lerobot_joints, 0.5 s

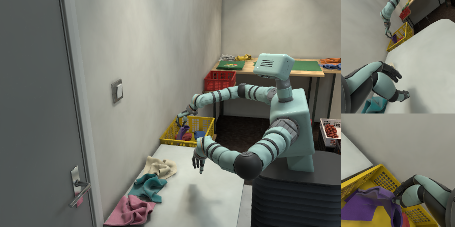R joints 71 67 -60 87 73 -62 62, 660 -303 183, 5 0 -100, 100 0 5, 2, tips 11 36 104, 18 50 106, 3 53 103. L joints 51 90 -46 130 98 -46 11, 436 215 212, 3 -5 -100, -57 82 -6, 34, tips 13 -16 105, 18 -62 105, 3 -62 105. Torso joints 167. Base. Camera 147 1504 997, 29 -89 -36, -96 -29 -3
{"right_j1.pos": 70.7, "right_j2.pos": 66.5, "right_j3.pos": -60.0, "right_j4.pos": 86.9, "right_j5.pos": 72.7, "right_j6.pos": -61.6, "right_j7.pos": 62.2, "right_grip.pos": 3, "right_thumb_x.pos": 11.1, "right_thumb_y.pos": 36.4, "right_thumb_z.pos": 104.1, "right_index_x.pos": 17.6, "right_index_y.pos": 49.7, "right_index_z.pos": 105.8, "right_middle_x.pos": 3.1, "right_middle_y.pos": 52.9, "right_middle_z.pos": 103.5, "left_j1.pos": 50.8, "left_j2.pos": 89.7, "left_j3.pos": -45.8, "left_j4.pos": 130.0, "left_j5.pos": 98.2, "left_j6.pos": -46.5, "left_j7.pos": 11.4, "left_grip.pos": 42, "left_thumb_x.pos": 12.6, "left_thumb_y.pos": -16.2, "left_thumb_z.pos": 104.8, "left_index_x.pos": 18.2, "left_index_y.pos": -62.3, "left_index_z.pos": 105.3, "left_middle_x.pos": 3.1, "left_middle_y.pos": -62.4, "left_middle_z.pos": 105.2, "t1.pos": 166.7, "forward.pos": 0.0, "left.pos": 0.0, "turn_left.pos": 0.0}

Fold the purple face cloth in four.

{"right_j1.pos": 72.1, "right_j2.pos": 73.7, "right_j3.pos": -57.6, "right_j4.pos": 96.4, "right_j5.pos": 76.1, "right_j6.pos": -66.1, "right_j7.pos": 66.3, "right_grip.pos": 0, "right_thumb_x.pos": 15.2, "right_thumb_y.pos": 55.4, "right_thumb_z.pos": 95.2, "right_index_x.pos": 16.7, "right_index_y.pos": 33.8, "right_index_z.pos": 99.6, "right_middle_x.pos": 3.8, "right_middle_y.pos": 51.9, "right_middle_z.pos": 103.3, "left_j1.pos": 50.8, "left_j2.pos": 89.8, "left_j3.pos": -45.8, "left_j4.pos": 130.0, "left_j5.pos": 98.2, "left_j6.pos": -46.5, "left_j7.pos": 11.4, "left_grip.pos": 42, "left_thumb_x.pos": 12.7, "left_thumb_y.pos": -16.2, "left_thumb_z.pos": 104.8, "left_index_x.pos": 18.2, "left_index_y.pos": -62.4, "left_index_z.pos": 105.2, "left_middle_x.pos": 3.1, "left_middle_y.pos": -62.5, "left_middle_z.pos": 105.1, "t1.pos": 166.7, "forward.pos": 0.0, "left.pos": 0.2, "turn_left.pos": 0.0}
